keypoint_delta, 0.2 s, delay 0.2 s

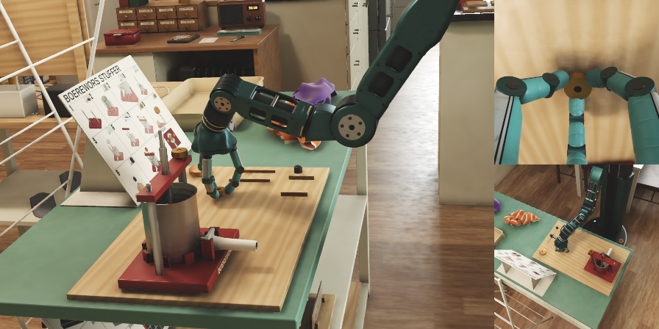R -110 600 1515, 0 100 0, 63 0 -78, 22, tips 0 -19 151, 17 10 151, -17 10 151. Base. Camera 629, -3 34 94, 100 8 0

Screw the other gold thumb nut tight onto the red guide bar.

R500493500509500488491500512t500525485i469482477m531482477 B500500500
